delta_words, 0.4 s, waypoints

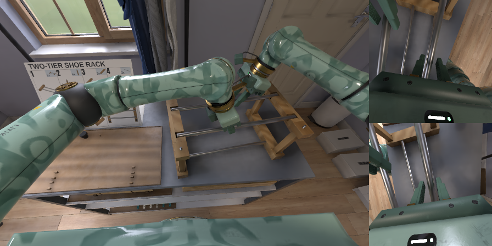R 187 391 395, -37 93 -7, -19 0 98, 29. L 143 387 274, 39 92 7, 20 -1 -98, 29. Base. Camera 594, 0 81 59, 100 0 0

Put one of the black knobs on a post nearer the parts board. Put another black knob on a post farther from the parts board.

R left 1 up 28 tipaway 0 L left 54 up 47 away 1 tipaway 4 tipleft 3 B500500500
